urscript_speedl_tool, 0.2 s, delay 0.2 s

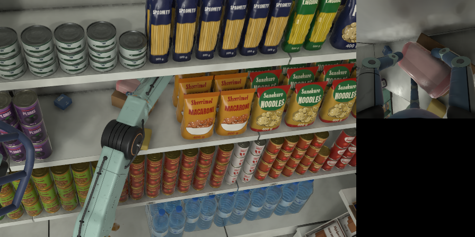R -93 1115 1085, -57 77 29, 69 64 -33, 72, tips 0 -38 145, 42 20 147, -43 20 146. Camera 2234, 6 77 63, 100 -8 0

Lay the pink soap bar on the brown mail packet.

speedl(in_tool([0.000, 0.021, 0.033, -0.02, 0.00, 0.01]), a=5)
rq_move(153)
set_thumb([0.000, 0.000, 0.000])
set_index([0.000, 0.000, 0.000])
set_middle([0.000, 0.000, 0.000])
